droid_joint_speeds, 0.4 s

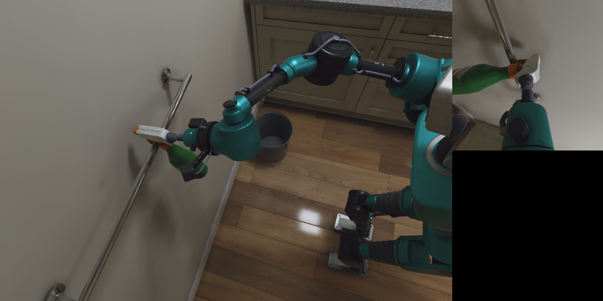R joints 129 -1 -78 63 -146 72 -25, 630 108 1175, 95 5 -31, 31 0 95, 0. Torso joints 411. Camera 331 323 1710, 27 -36 -89, -93 -32 -16

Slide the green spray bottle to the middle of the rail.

[0.11, -0.54, -0.10, -0.71, 0.07, -0.19, -0.02, 1.00, -0.001]
